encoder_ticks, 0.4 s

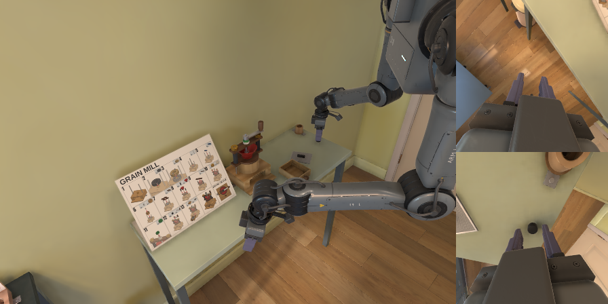R joints -7 5 52 68 -21 -66 -26, 218 -544 34, 0 0 -100, -11 -99 0, 42. L joints -8 -1 3 97 3 -74 -3, 435 270 167, 26 2 -97, 6 -100 0, 34. Torso joints 705. Base. Camera 300 790 908, 25 -77 -59, -96 -25 -9
1971,2101,2641,2818,1810,1298,1747,42,1953,2033,2088,3153,2082,1210,2013,34,705,0,0,2048

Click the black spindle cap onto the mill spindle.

1980,2122,2623,2754,1829,1342,1740,42,1953,2033,2087,3153,2082,1210,2013,34,705,0,0,2048
